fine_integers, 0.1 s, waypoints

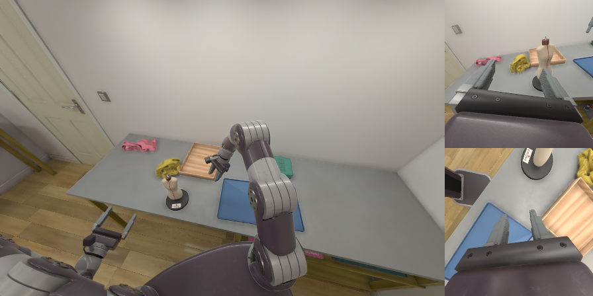R 500 -135 241, 0 38 -92, 93 33 14, 45. L 412 301 267, 90 -43 -7, -43 -83 -35, 94. Base. Head -18 43. Camera 21 -25 916, 69 -23 -69, -31 -95 0
50027,-13501,24126,-16349,-23772,-4731,4505,41216,30143,26666,20751,-8894,21015,9400,0,0,0,-3177,7592

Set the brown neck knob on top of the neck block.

49792,-15533,23619,-16232,-23935,-4567,4505,41233,30110,26668,20751,-8900,21025,9400,53,25,-8,-3177,7592
